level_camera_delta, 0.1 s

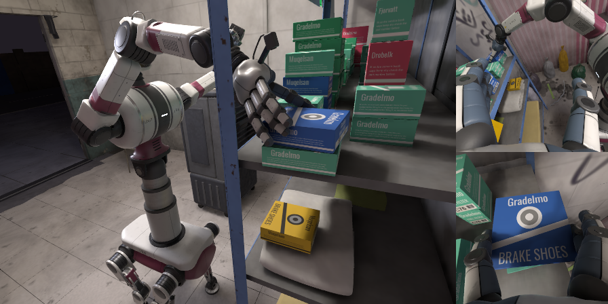R 118 127 438, 65 58 -49, -61 1 -79, 117, tips 0 -70 146, 23 78 145, 0 65 149, -23 86 141. L -27 -7 1038, -29 25 -93, -83 42 37, 126, tips 0 76 145, 23 -74 147, 0 -74 147, -23 -74 147. Camera 523, -3 39 92, 100 8 0

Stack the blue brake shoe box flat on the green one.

R500500500500500500498t500500500i500500500m500501500r500500500 L500500500
